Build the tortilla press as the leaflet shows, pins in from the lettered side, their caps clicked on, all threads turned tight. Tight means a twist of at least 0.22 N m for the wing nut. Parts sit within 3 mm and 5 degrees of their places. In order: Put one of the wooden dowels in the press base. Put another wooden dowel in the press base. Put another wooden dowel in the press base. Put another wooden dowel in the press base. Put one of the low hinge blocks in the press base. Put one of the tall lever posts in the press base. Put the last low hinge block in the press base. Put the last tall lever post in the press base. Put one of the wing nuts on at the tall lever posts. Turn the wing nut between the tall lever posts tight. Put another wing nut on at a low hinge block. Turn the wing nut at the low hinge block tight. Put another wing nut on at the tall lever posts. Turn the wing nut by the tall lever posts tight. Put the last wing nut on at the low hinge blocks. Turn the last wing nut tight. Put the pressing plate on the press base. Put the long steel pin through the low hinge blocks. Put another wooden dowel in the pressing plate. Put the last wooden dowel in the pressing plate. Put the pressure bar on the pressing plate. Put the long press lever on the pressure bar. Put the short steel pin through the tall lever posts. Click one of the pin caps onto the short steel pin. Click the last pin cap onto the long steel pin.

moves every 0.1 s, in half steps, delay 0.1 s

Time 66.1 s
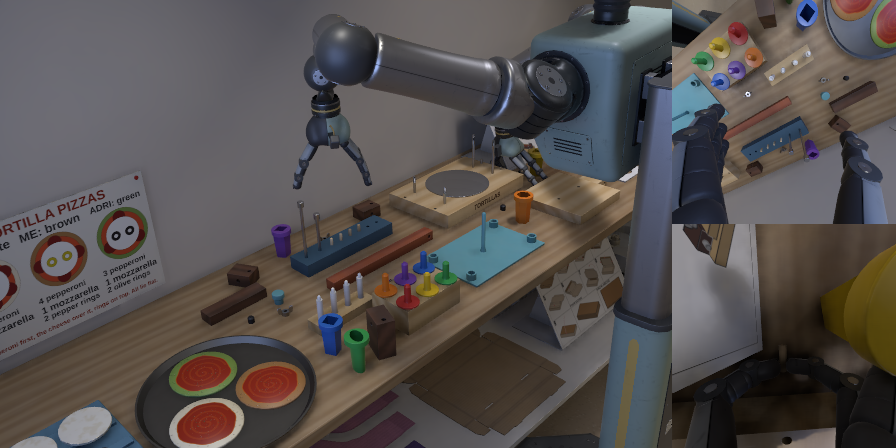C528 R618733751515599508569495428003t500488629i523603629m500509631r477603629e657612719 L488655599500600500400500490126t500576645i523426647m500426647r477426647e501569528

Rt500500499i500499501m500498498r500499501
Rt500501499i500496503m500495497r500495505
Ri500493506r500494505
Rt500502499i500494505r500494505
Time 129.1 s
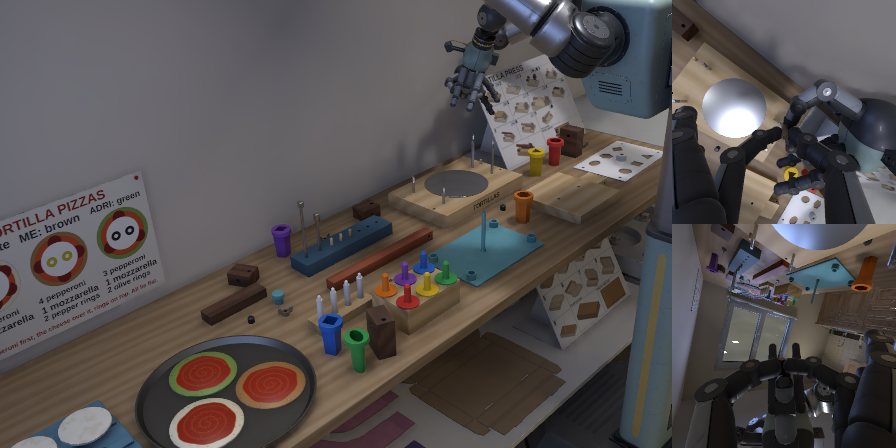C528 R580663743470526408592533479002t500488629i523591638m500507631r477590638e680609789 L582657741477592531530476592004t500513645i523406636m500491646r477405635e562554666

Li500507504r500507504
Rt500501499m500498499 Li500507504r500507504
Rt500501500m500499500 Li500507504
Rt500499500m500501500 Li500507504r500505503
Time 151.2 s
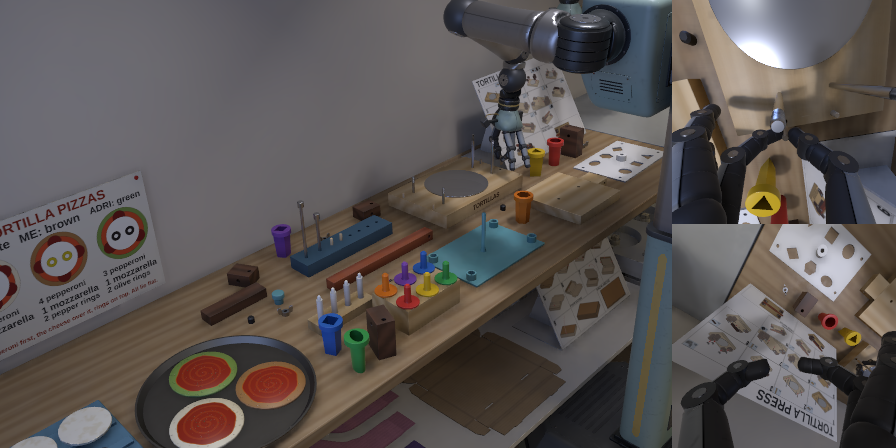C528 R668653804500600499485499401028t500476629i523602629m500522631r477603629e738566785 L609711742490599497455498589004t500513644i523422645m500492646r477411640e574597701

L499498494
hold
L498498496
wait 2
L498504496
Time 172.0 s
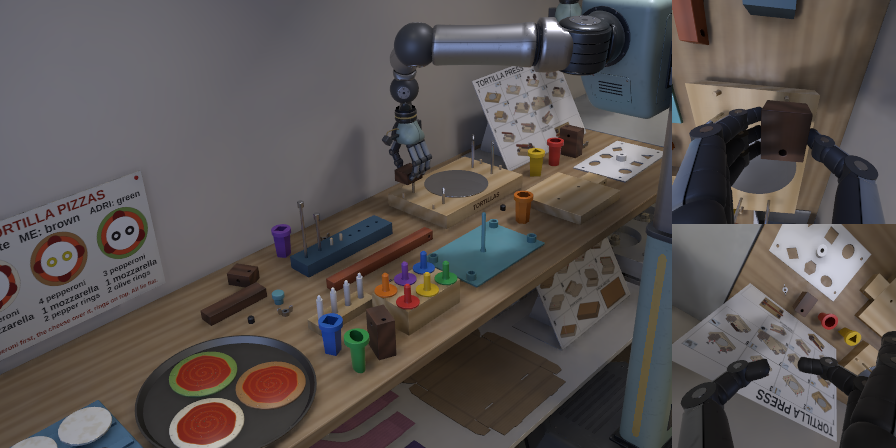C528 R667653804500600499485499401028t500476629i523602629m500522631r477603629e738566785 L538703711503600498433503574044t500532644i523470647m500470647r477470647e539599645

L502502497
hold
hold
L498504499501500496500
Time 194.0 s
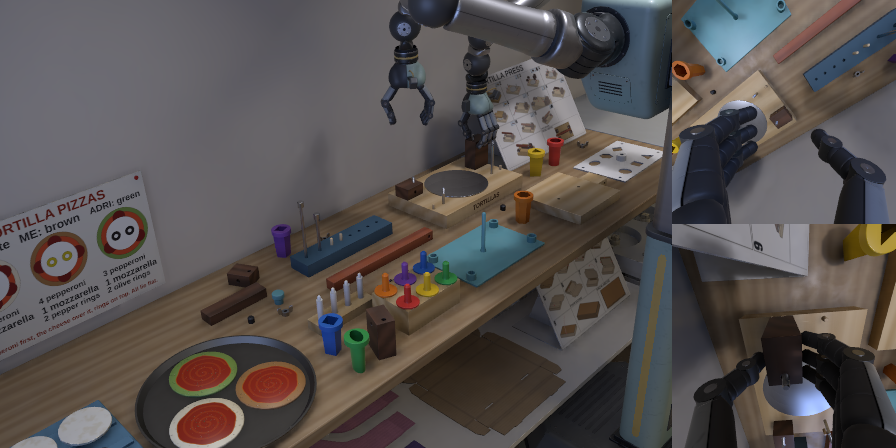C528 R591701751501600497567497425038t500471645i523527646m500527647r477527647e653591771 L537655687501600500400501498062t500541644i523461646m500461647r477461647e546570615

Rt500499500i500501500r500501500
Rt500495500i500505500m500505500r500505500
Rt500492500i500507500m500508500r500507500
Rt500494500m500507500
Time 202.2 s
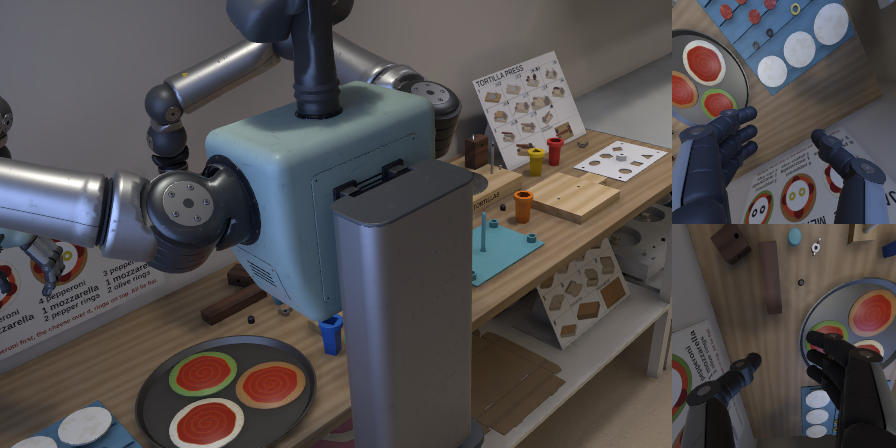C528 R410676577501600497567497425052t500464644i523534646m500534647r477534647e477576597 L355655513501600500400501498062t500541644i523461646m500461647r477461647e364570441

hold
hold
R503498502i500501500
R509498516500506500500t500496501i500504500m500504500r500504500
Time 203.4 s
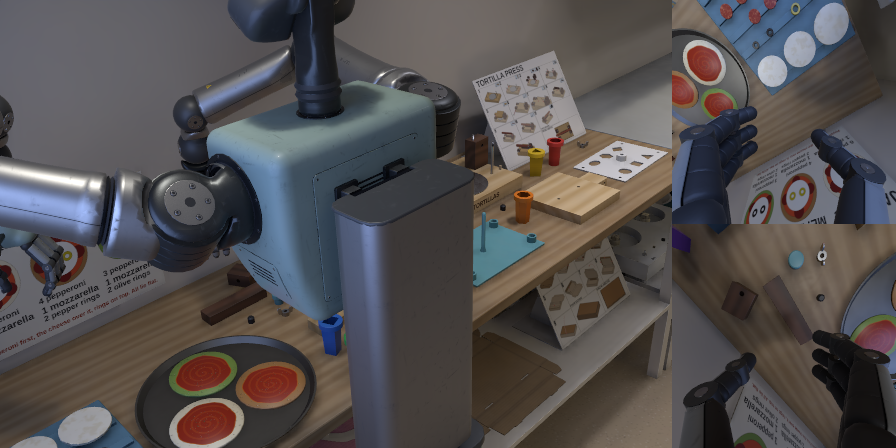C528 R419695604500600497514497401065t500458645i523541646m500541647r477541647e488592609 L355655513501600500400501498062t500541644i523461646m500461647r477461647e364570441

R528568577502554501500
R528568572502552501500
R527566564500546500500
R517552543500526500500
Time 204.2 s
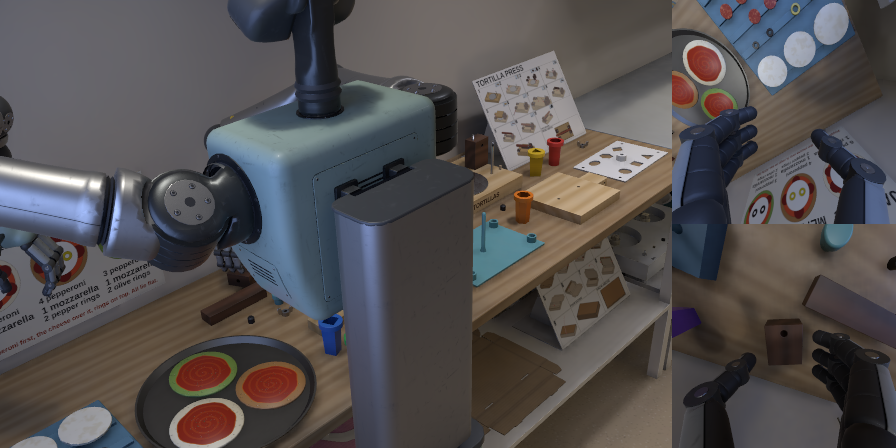C528 R426717625499600498466498406065t500458645i523541646m500541647r477541647e490607610 L355655513501600500400501498062t500541644i523461646m500461647r477461647e364570441

R503500499
R503500499
hold
hold
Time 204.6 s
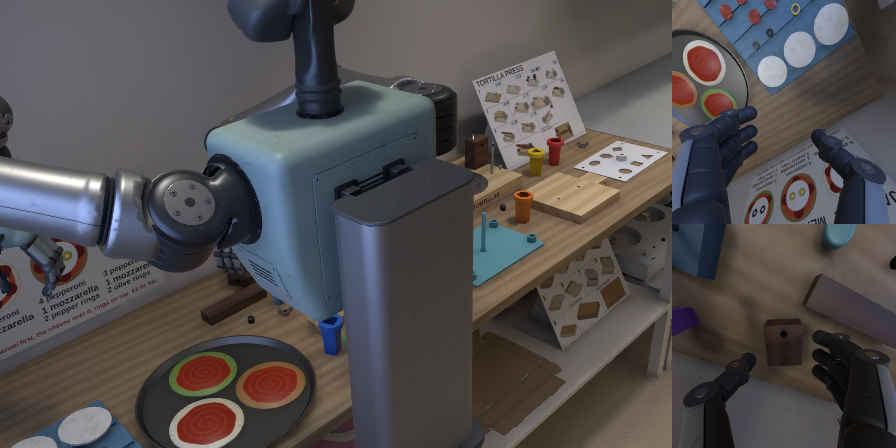C528 R426718625499600498466498406065t500458645i523541646m500541647r477541647e490607610 L355655513501600500400501498062t500541644i523461646m500461647r477461647e364570441

hold
R506512499500506500500
R506526499500510500500
R506532499
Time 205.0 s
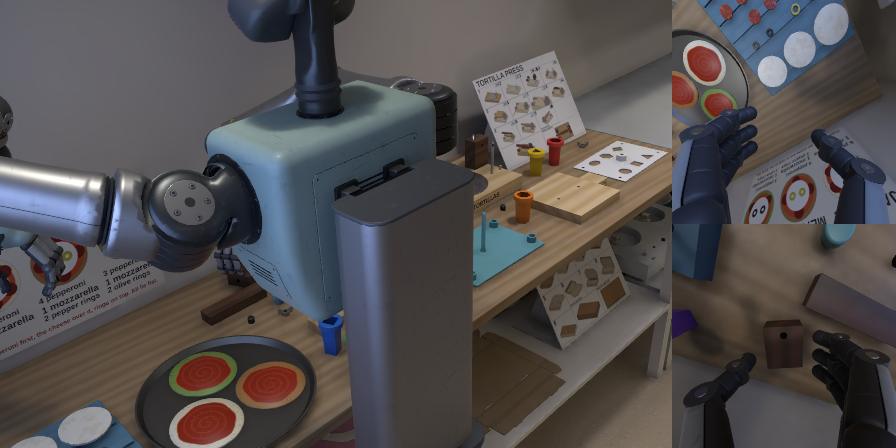C528 R426721625499600498462498407065t500458645i523541646m500541647r477541647e489609610 L355655513501600500400501498062t500541644i523461646m500461647r477461647e364570441

R503530499500502500500
R504524498
R504516498
hold
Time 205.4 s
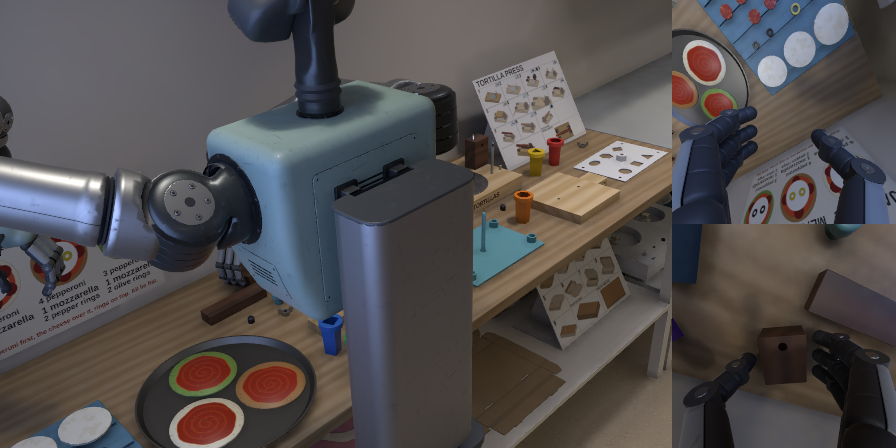C528 R426726625500600498462498408065t500458645i523541646m500541647r477541647e488613609 L355655513501600500400501498062t500541644i523461646m500461647r477461647e364570441

hold
R503498499
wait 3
Rt500503500i500496500m500497500r500497500
Rt500505500i500495500m500495500r500495500
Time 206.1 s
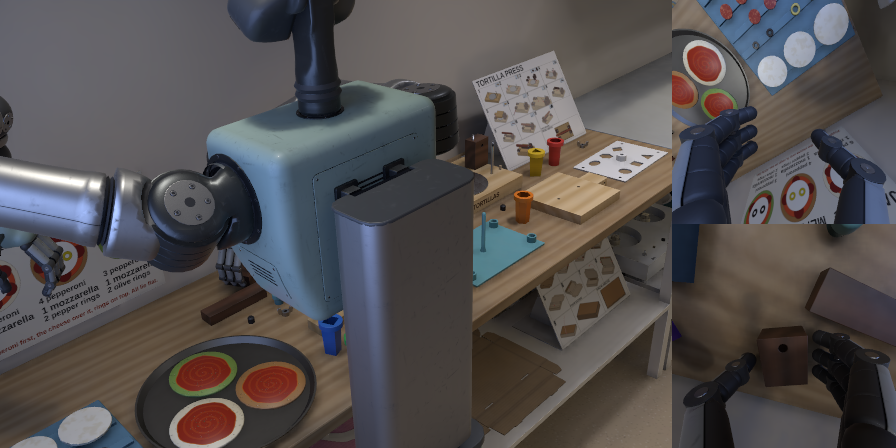C528 R426726625500600498462498408064t500458645i523540647m500540647r477540647e488613609 L355655513501600500400501498062t500541644i523461646m500461647r477461647e364570441

Ri500495500
Rt500505500i500495500m500495500r500495500
Rt500505500i500495500m500495500r500495500
Rt500506500i500495500m500495500r500495500
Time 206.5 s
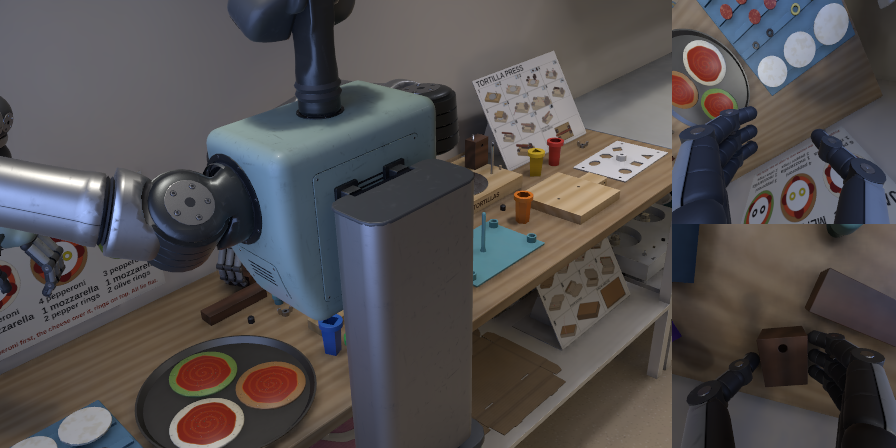C528 R426726625500600498462498408052t500464645i523533647m500534647r477534647e488613609 L355655513501600500400501498062t500541644i523461646m500461647r477461647e364570441

Rt500506500i500495500m500495500r500495500
Rt500506500i500495500m500495500r500494500
Rt500502500i500499500m500499500r500499500
Rt500511497i500495499m500495499r500495499
Rt500522493i500490497m500490497r500490497
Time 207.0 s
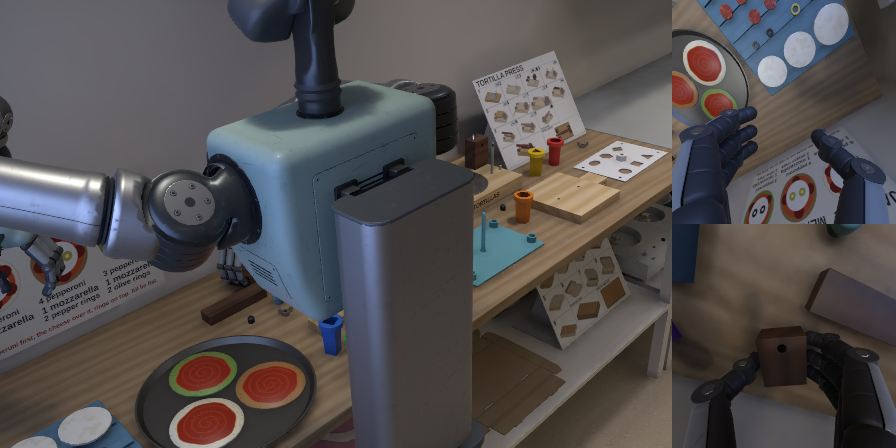C528 R426726625500600498462498408046t500467645i523531647m500531647r477531647e488613609 L355655513501600500400501498062t500541644i523461646m500461647r477461647e364570441

Rt500529489i500486496m500485496r500485496
R503494499
R503486499i500485496m500485496r500485496
R503482499r500484496
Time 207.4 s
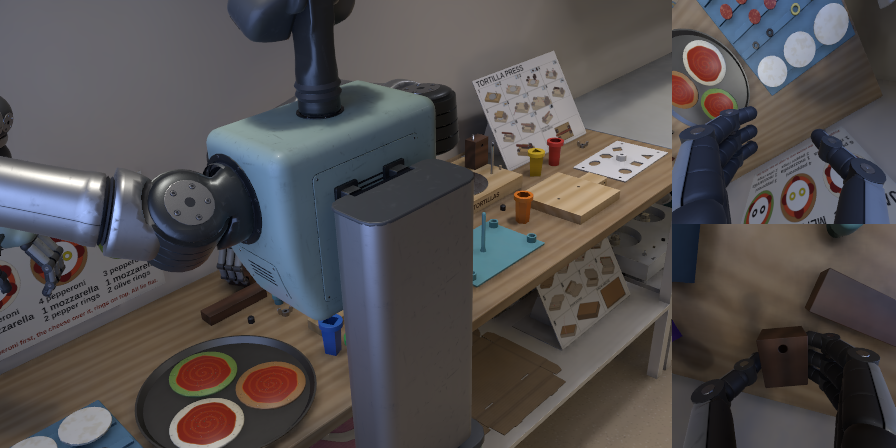C528 R426725625500600498462498408044t500469645i523531646m500531646r477531647e488613609 L355655513501600500400501498062t500541644i523461646m500461647r477461647e364570441

R504486498t500527491i500485497
R504490498
R503494499
hold
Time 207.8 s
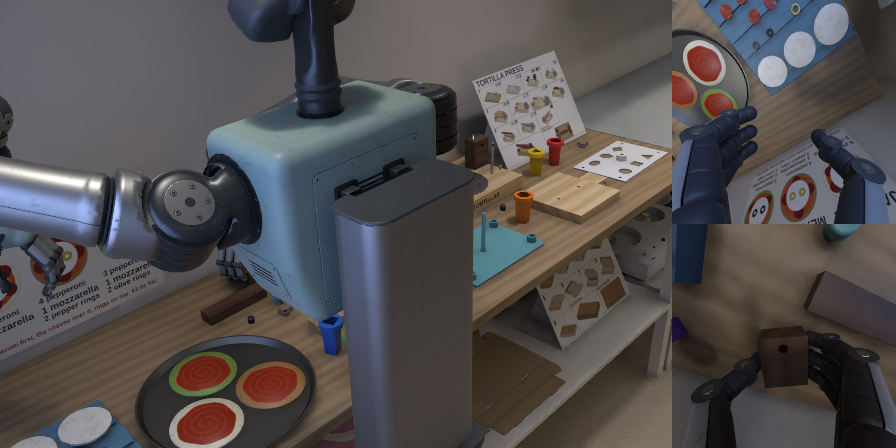C528 R426723625499600498462498408044t500469645i523531646m500531646r477531647e489612609 L355655513501600500400501498062t500541644i523461646m500461647r477461647e364570441

hold
hold
R504470498
R504440498
R506416502500494500500
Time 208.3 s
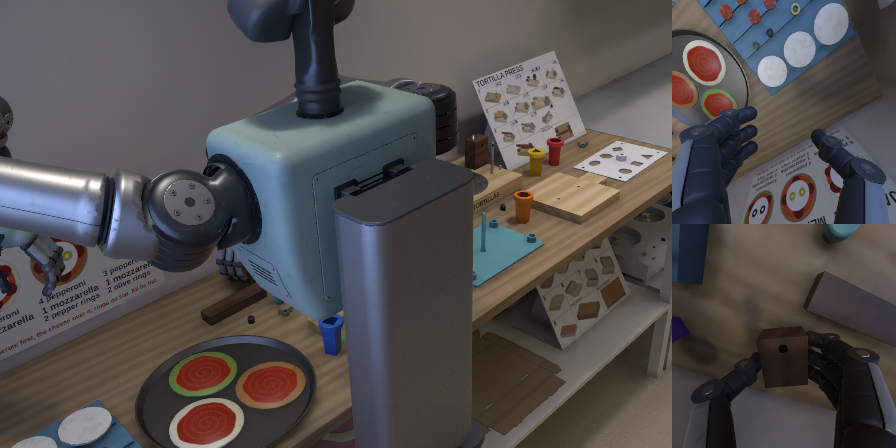C528 R426719625499600498462498408044t500469645i523531646m500531646r477531647e490608611 L355655513501600500400501498062t500541644i523461646m500461647r477461647e364570441

R511404502500488500500
R514396505500484500500
R522396507500482500500e526428508
R537402513498480499500
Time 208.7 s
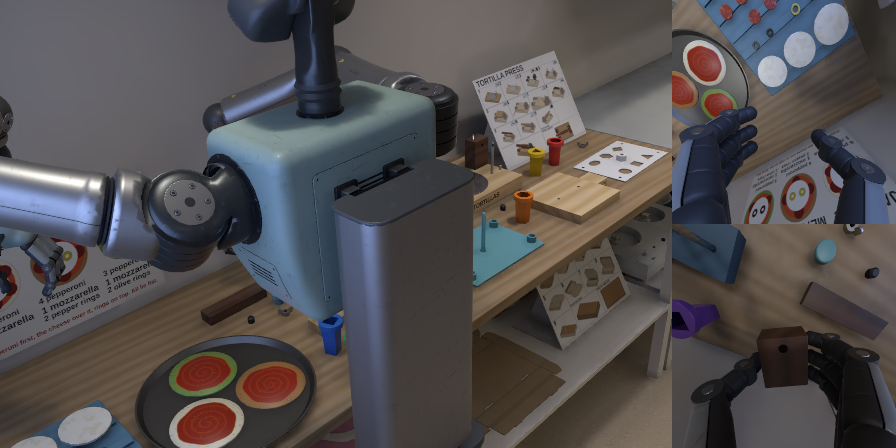C528 R428696626499600499473499404044t500469645i523531646m500531646r477531647e497593614 L355655513501600500400501498062t500541644i523461646m500461647r477461647e364570441

R550410522498480499500
R566424530500480500500
R577438535500480500500
R587450539498480499500
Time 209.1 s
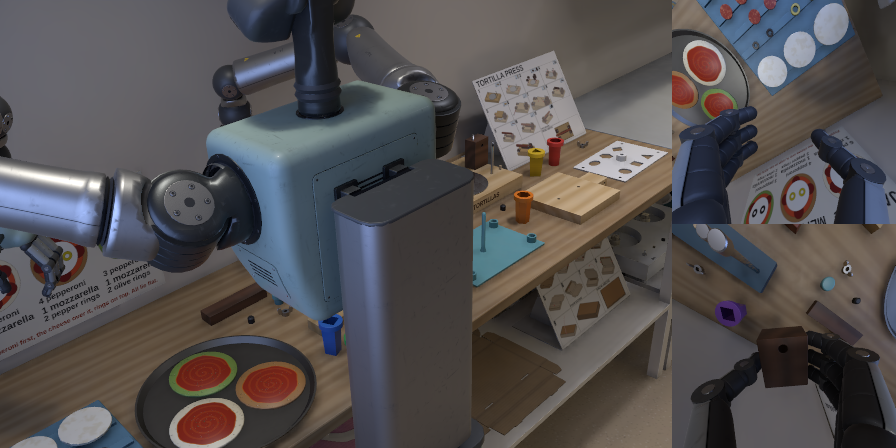C528 R439680631499600499486499401044t500469645i523531646m500531646r477531647e511582617 L355655513501600500400501498062t500541644i523461646m500461647r477461647e364570441

R588460541498482499500
R593468541498482499500
R595474542500480500500e568484503
R595480545500480500500e566486499
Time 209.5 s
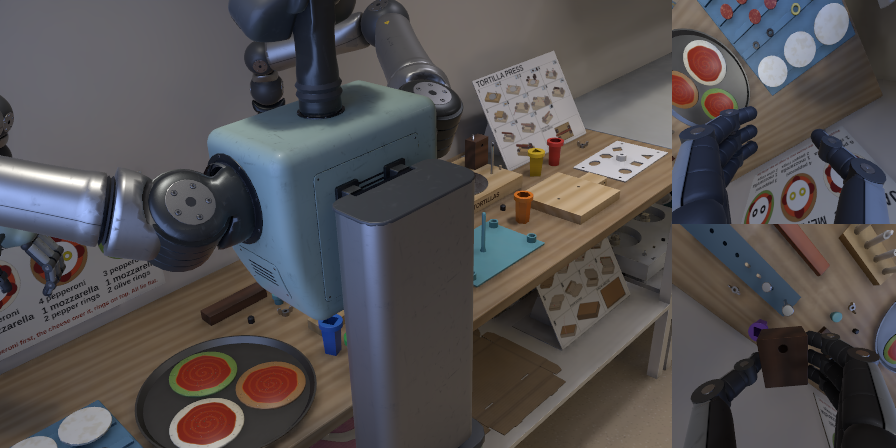C528 R461672642500600498503498400044t500469645i523531646m500531646r477531647e528578618 L355655513501600500400501498062t500541644i523461646m500461647r477461647e364570441

R595482545500480500500e564492498
R595486542500480500500e560496497
R596488543501480498500
R596492543501480498500
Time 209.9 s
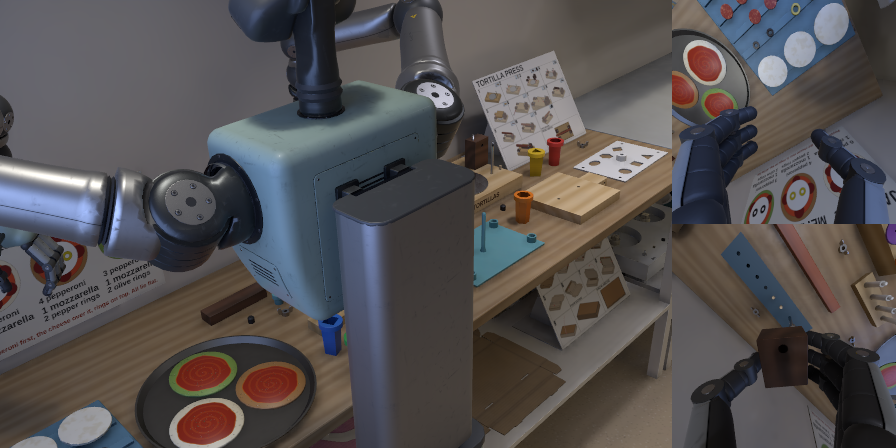C528 R479669651500600498516498401044t500469645i523531646m500531646r477531647e543577617 L355655513501600500400501498062t500541644i523461646m500461647r477461647e364570441

R593492544500480500500
R593494544500480500500
R595496545500480500500
R593498544500482500500e533502491
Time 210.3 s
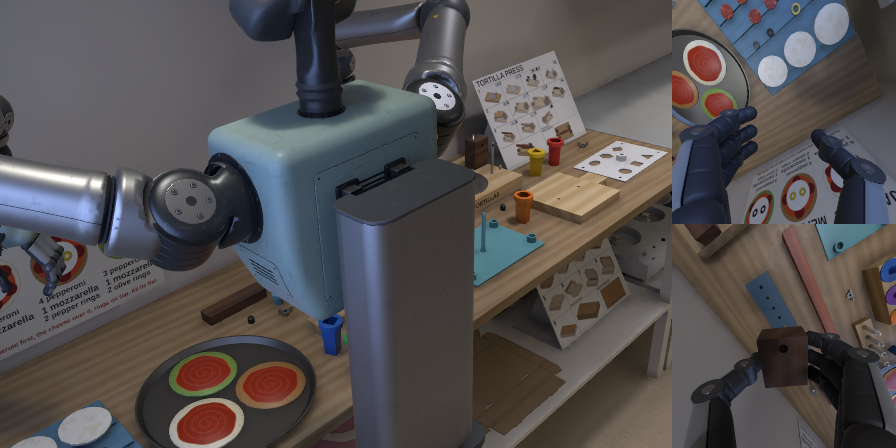C528 R502668662500600498532498405044t500469645i523531646m500531646r477531647e555579615 L355655513501600500400501498062t500541644i523461646m500461647r477461647e364570441

R595500542501482498500
R595500542501480498500
R595504542500480500500
R592508543500480500500
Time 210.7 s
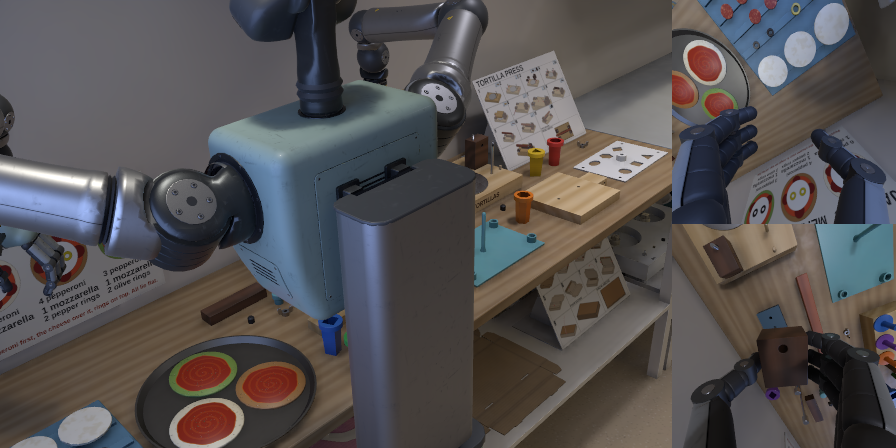C528 R520669671500600498544498410044t500469645i523531646m500531646r477531647e562580613 L355655513501600500400501498062t500541644i523461646m500461647r477461647e364570441

R592512543501480498500
R590518542503480499500
R587526542503480499500e494530508
R581542538501480498500e483544515
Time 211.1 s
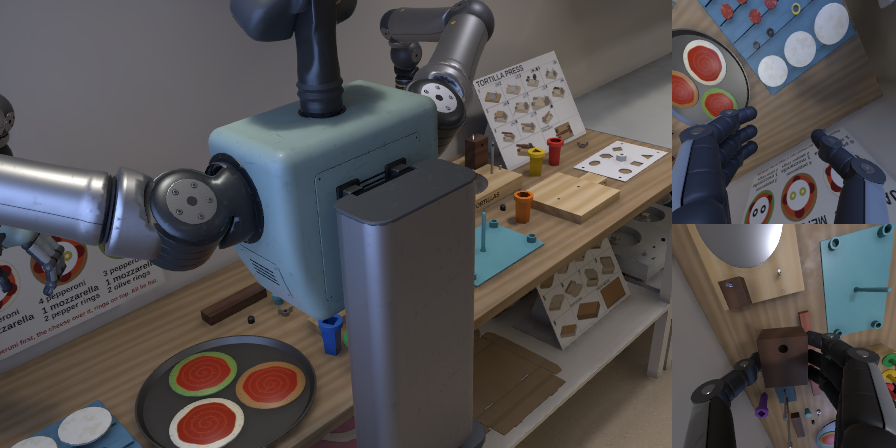C528 R540672681501600499557498418044t500469645i523531646m500531646r477531647e563584614 L355655513501600500400501498062t500541644i523461646m500461647r477461647e364570441

R569558530500480500500e473550518
R549576521500486500500e476556518
R528586512e474560516
R511572505e479548510
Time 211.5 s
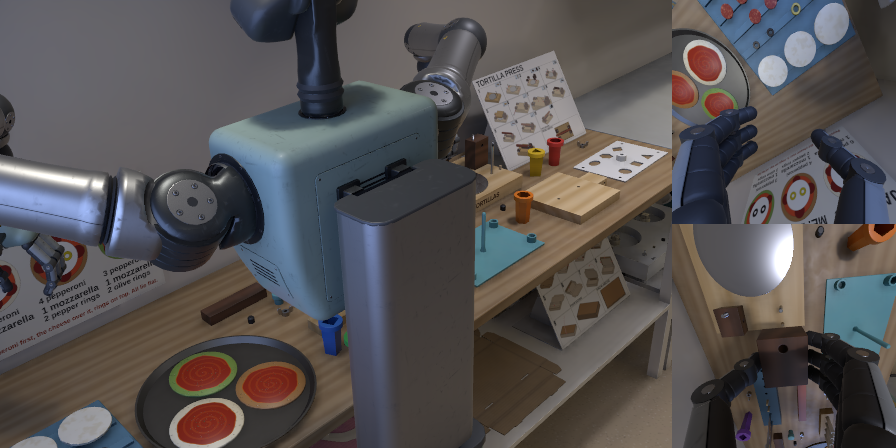C528 R554687688501600498566498425044t500469645i523531646m500531646r477531647e558596617 L355655513501600500400501498062t500541644i523461646m500461647r477461647e364570441

R501548498e487538505 Le498500506
R499524494
R502510494
R501504496
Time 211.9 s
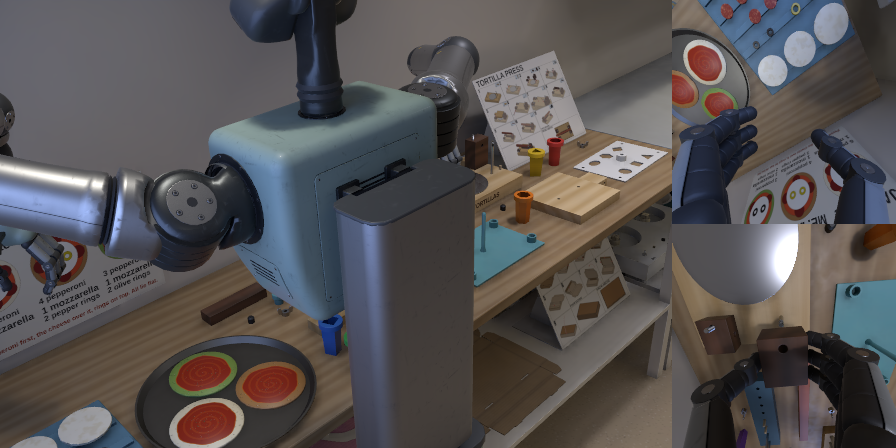C528 R555698688501600498566498425044t500469645i523531646m500531646r477531647e556602618 L355655513501600500400501498062t500541644i523461646m500461647r477461647e364570441

R499498497
hold
hold
hold
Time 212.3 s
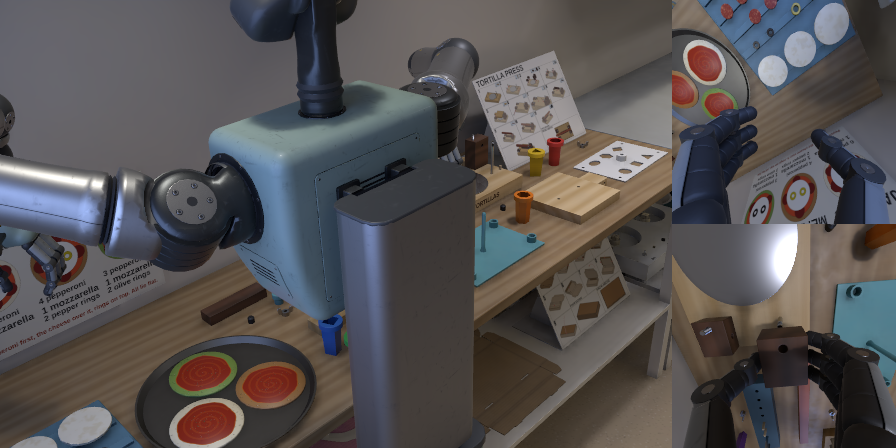C528 R555698688501600498566498425044t500469645i523531646m500531646r477531647e556602618 L355655513501600500400501498062t500541644i523461646m500461647r477461647e364570441

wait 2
R498496496
R496494495
R496494492
R499496494
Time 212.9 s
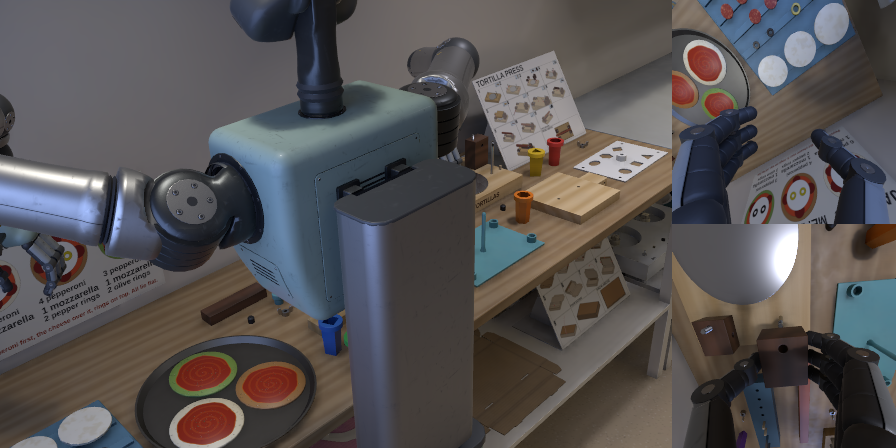C528 R554698688501600498566498425044t500469645i523531646m500531646r477531647e557601618 L355655513501600500400501498062t500541644i523461646m500461647r477461647e364570441

hold
Rt500526491i500484496m500484496
R501498496
R501504498
R503508502501498498500
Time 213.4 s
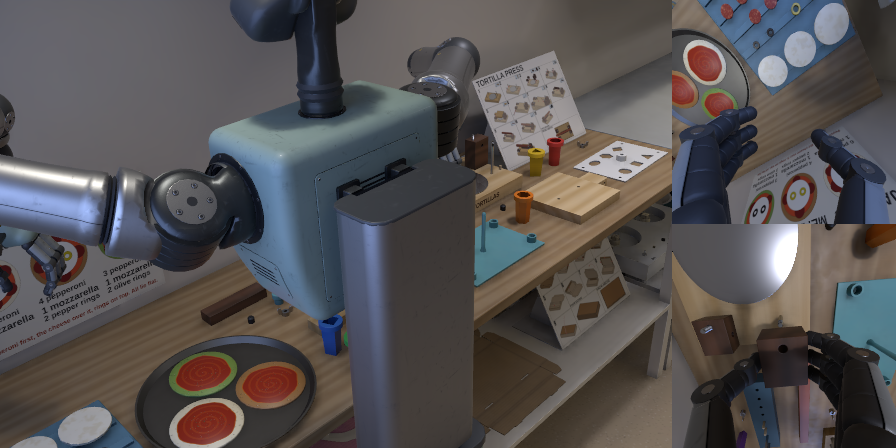C528 R554698688501600498566498425044t500469645i523531646m500531646r477531647e556602618 L355655513501600500400501498062t500541644i523461646m500461647r477461647e364570441

R505510503
R503510502501500498500
R503508502
R503504499501500498500
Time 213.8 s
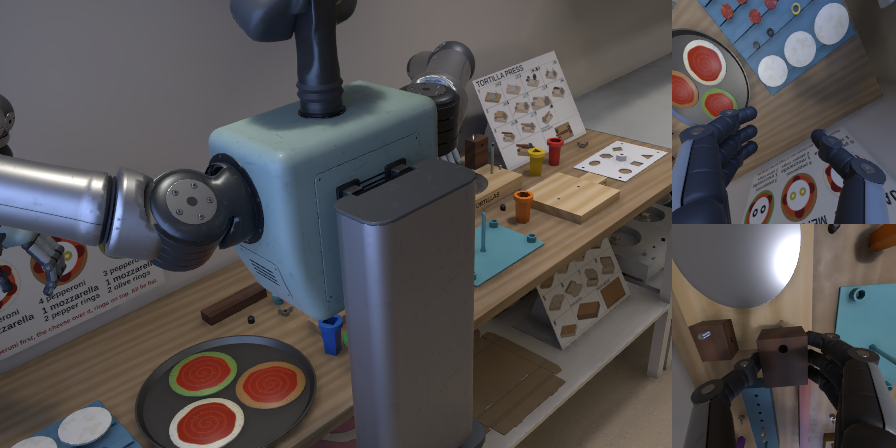C528 R555701689502600499567498425044t500469645i523531646m500531646r477531647e553604619 L355655513501600500400501498062t500541644i523461646m500461647r477461647e364570441

R501500498
hold
R501498496
hold
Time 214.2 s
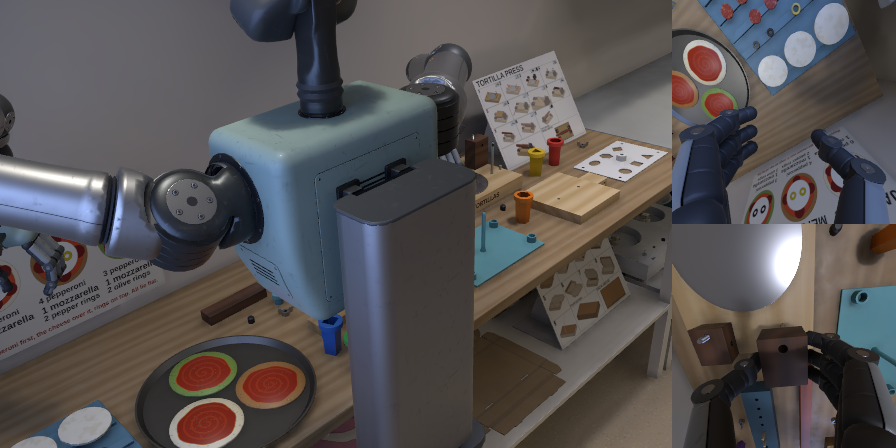C528 R555702690503600499567497426044t500469645i523531646m500531646r477531647e553605619 L355655513501600500400501498062t500541644i523461646m500461647r477461647e364570441

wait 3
R499498494500502500500
R499502494499502502500
hold
R501502496
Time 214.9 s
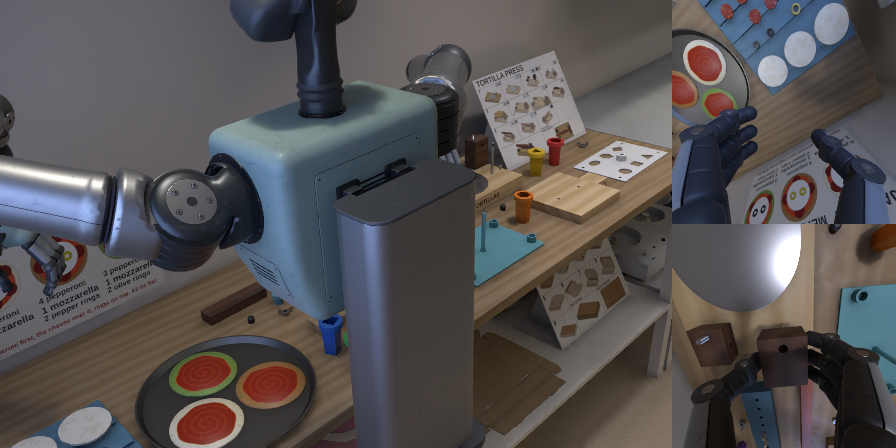C528 R555703690502600498566497425044t500469645i523531646m500531646r477531647e552606619 L355655513501600500400501498062t500541644i523461646m500461647r477461647e364570441

R499502497
R499502494
R499502494
R501504496
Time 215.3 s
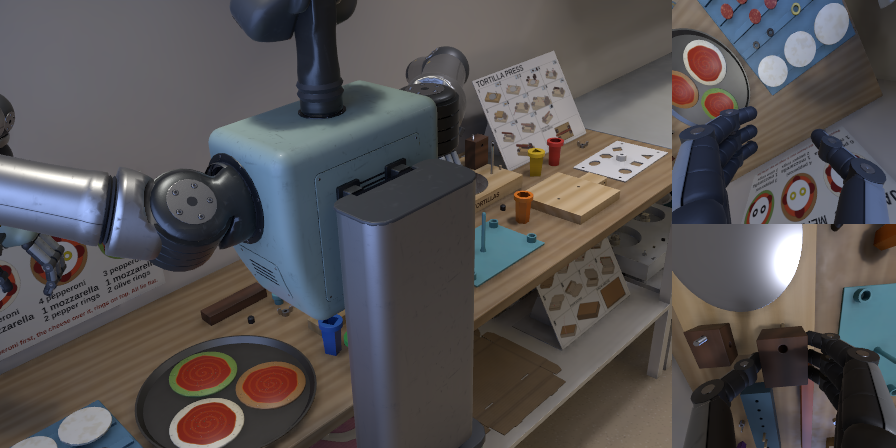C528 R555704690502600498566497425044t500469645i523531646m500531646r477531647e552606619 L355655513501600500400501498062t500541644i523461646m500461647r477461647e364570441

hold
hold
hold
R501504491503500499500
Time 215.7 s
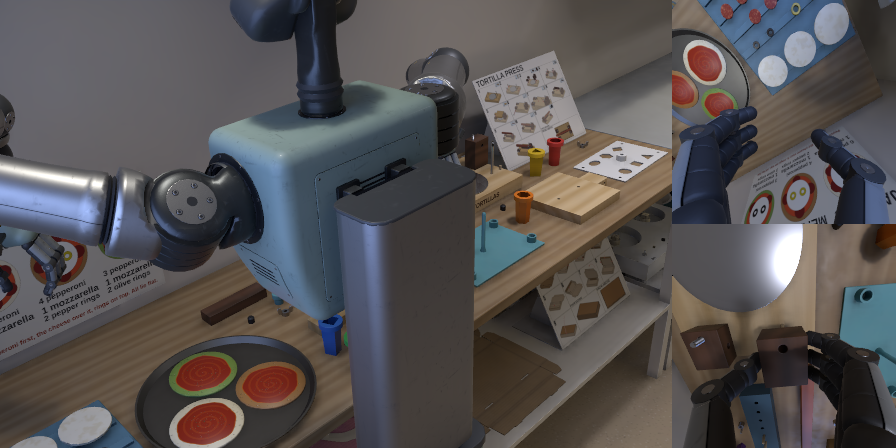C528 R555704690502600498566497425044t500469645i523531646m500531646r477531647e551607619 L355655513501600500400501498062t500541644i523461646m500461647r477461647e364570441

R501510491506500499500
R500510493507500500500
R500508493
R499508494
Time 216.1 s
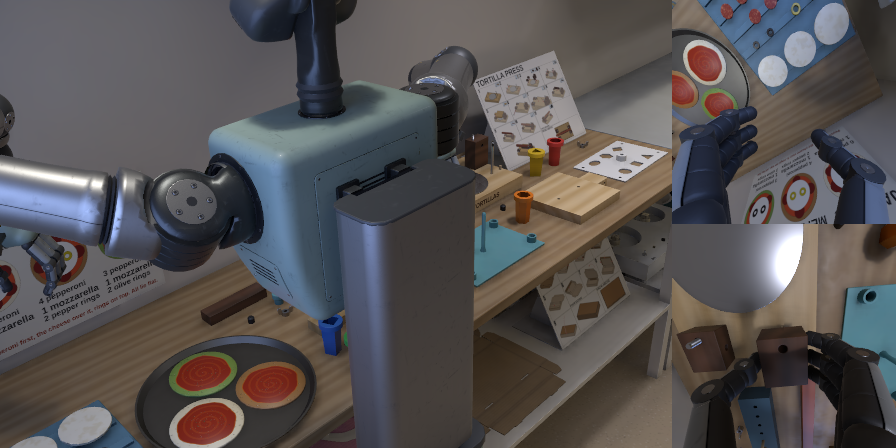C528 R555707689502600502566500425044t500469645i523530646m500530646r477531647e558606617 L355655513501600500400501498062t500541644i523461646m500461647r477461647e364570441

R501508496
R501506498496500499500
R500502500493500500500
R498498499
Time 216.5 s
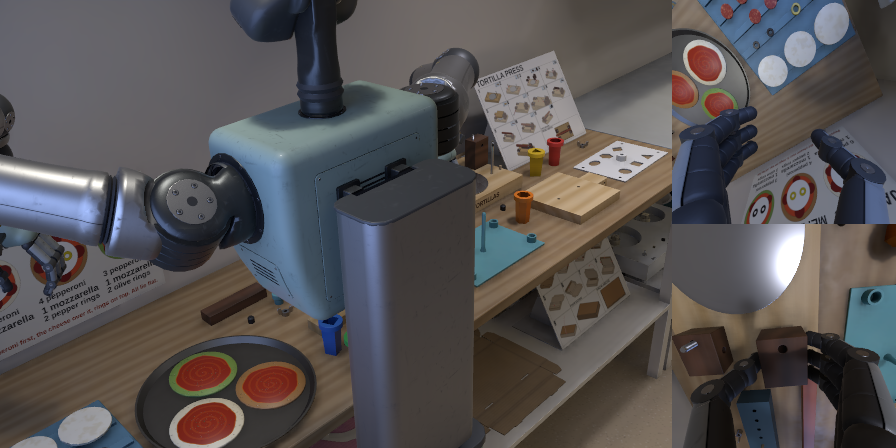C528 R555709689502600500566498425044t500469645i523530646m500530646r477531647e552609619 L355655513501600500400501498062t500541644i523461646m500461647r477461647e364570441

hold
hold
hold
R499506497
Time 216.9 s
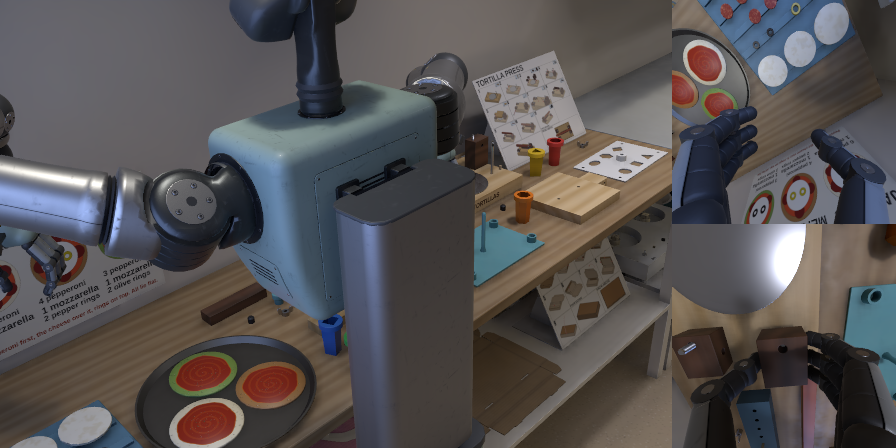C528 R555709690502600499566498425044t500469645i523530646m500530646r477531647e551609619 L355655513501600500400501498062t500541644i523461646m500461647r477461647e364570441

R499516497
R499516497498500499500
R499510497
R499506494
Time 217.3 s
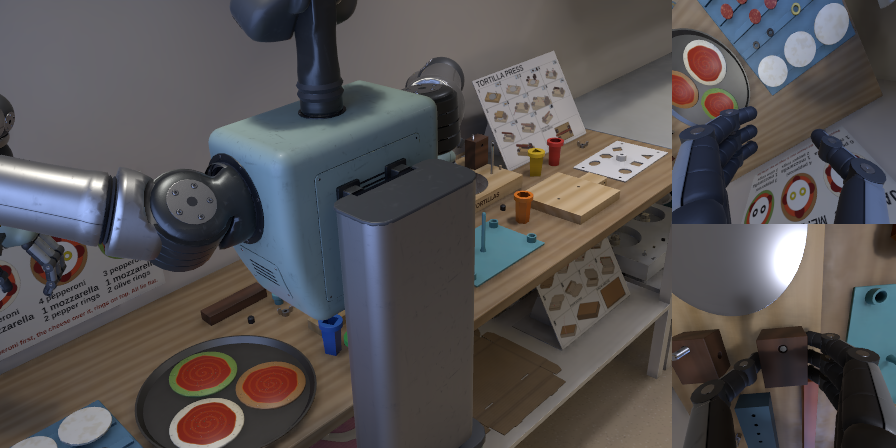C528 R555712690503600498566497425044t500469645i523530646m500530646r477531647e547613619 L355655513501600500400501498062t500541644i523461646m500461647r477461647e364570441

R499506494
hold
hold
hold
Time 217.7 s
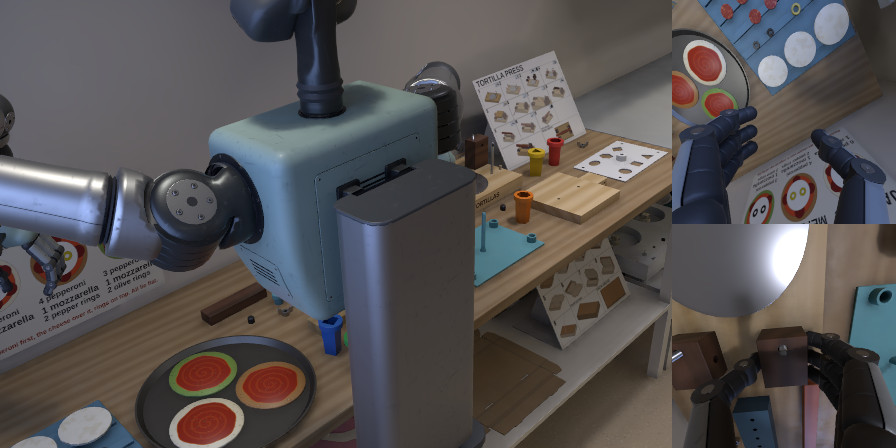C528 R555714690503600498566497425044t500469645i523530646m500530646r477531647e547614619 L355655513501600500400501498062t500541644i523461646m500461647r477461647e364570441

R501500496
R501504496
R499506497
R499504497
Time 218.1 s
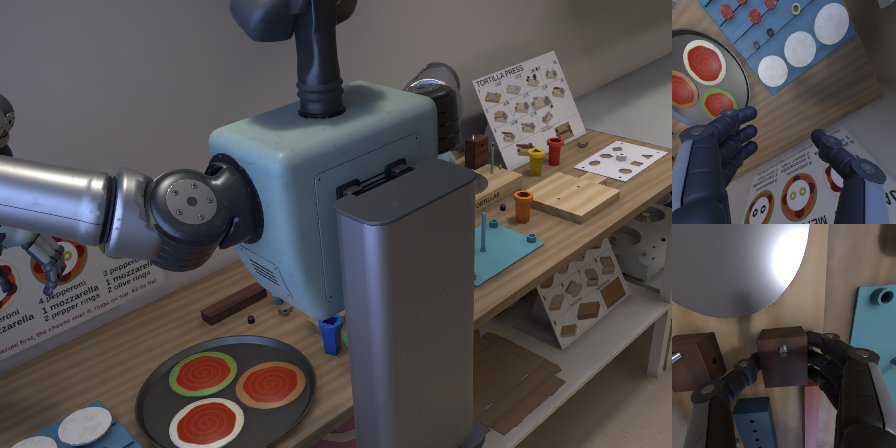C528 R555715690503600498566497425044t500469645i523530646m500530646r477531647e546615619 L355655513501600500400501498062t500541644i523461646m500461647r477461647e364570441

R499502494
hold
hold
hold
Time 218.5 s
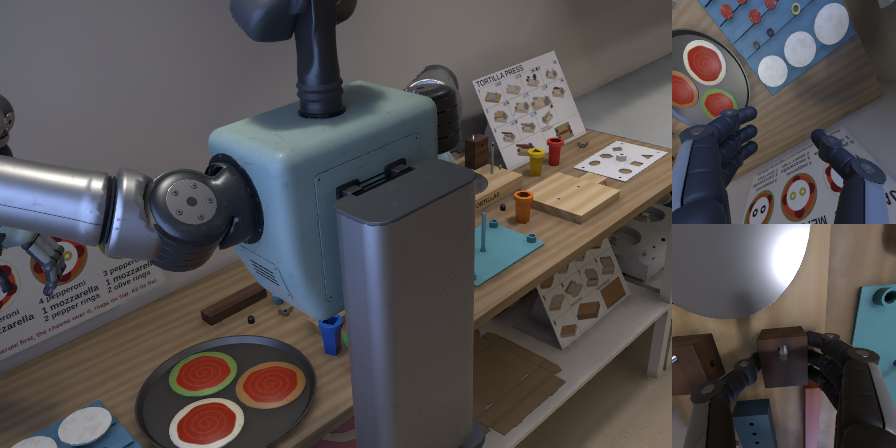C528 R555716690503600498566497425044t500469645i523530646m500530646r477531647e546615619 L355655513501600500400501498062t500541644i523461646m500461647r477461647e364570441

Rt500513497i500492498m500492498r500492498
Rt500501500i500499500m500499500r500499500
Rt500499500i500501500m500501500r500501500
hold
Rt500499500i500501500m500501500r500501500
Ri500501500m500501500r500501500
Rt500495500i500505500m500505500r500505500
Rt500492500i500507500m500507500r500507500
Rt500493500m500505500r500505500
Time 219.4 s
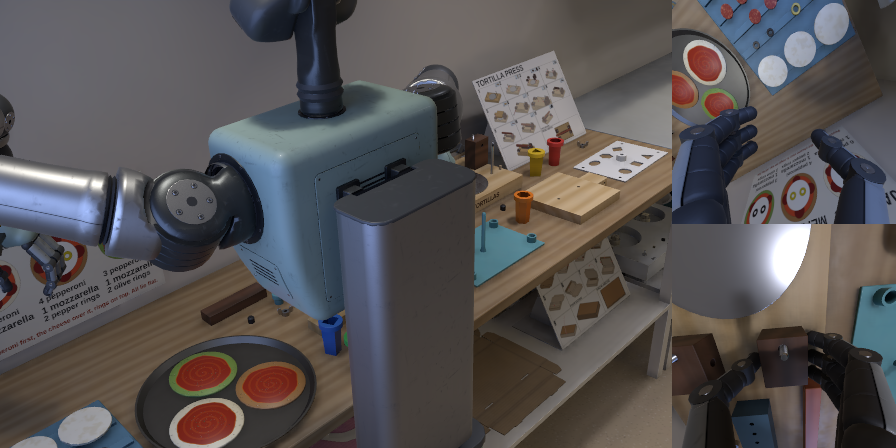C528 R555716690503600498566497425053t500464645i523535646m500535647r477535647e546615619 L355655513501600500400501498062t500541644i523461646m500461647r477461647e364570441

Rt500496500i500503500m500503500
hold
hold
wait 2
R501482496
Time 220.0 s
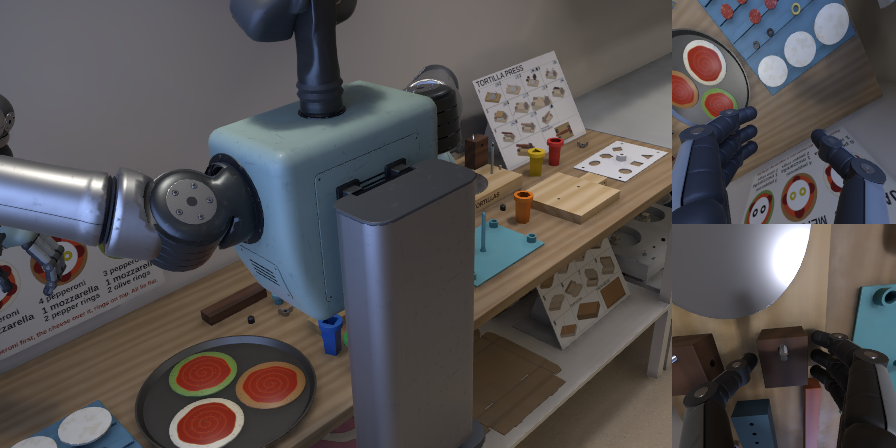C528 R555716690503600498566497425061t500460645i523539646m500539647r477538647e546615619 L355655513501600500400501498062t500541644i523461646m500461647r477461647e364570441

R501464496
R501448496
R500440493
R500446493
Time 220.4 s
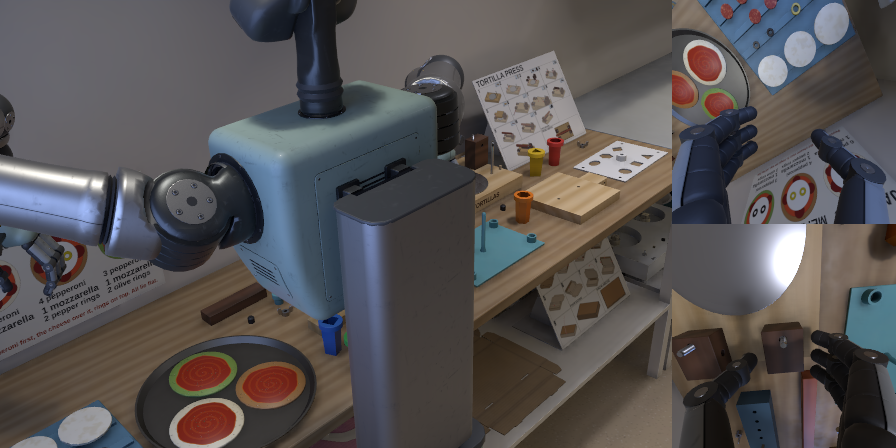C528 R555706690503600498566497425061t500460645i523539646m500539647r477538647e550608619 L355655513501600500400501498062t500541644i523461646m500461647r477461647e364570441

R501458496
R501476496
hold
hold
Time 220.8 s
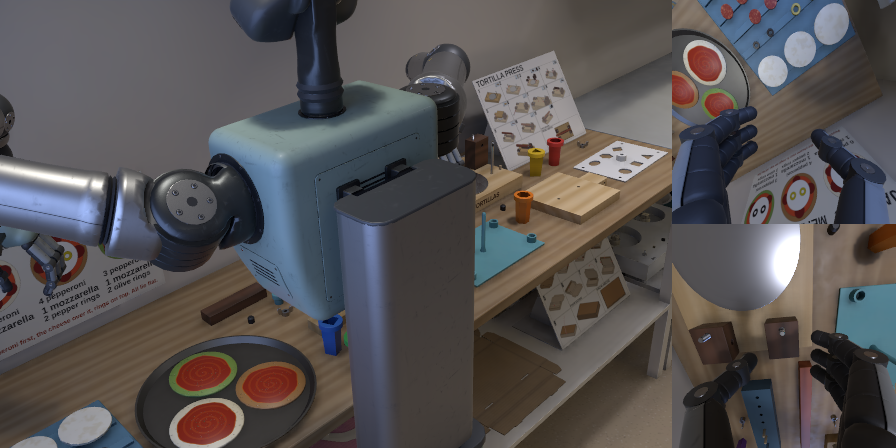C528 R555701690503600498566497425061t500460645i523539646m500539647r477538647e552605619 L355655513501600500400501498062t500541644i523461646m500461647r477461647e364570441

hold
hold
B499495500
B497486500
B494475500
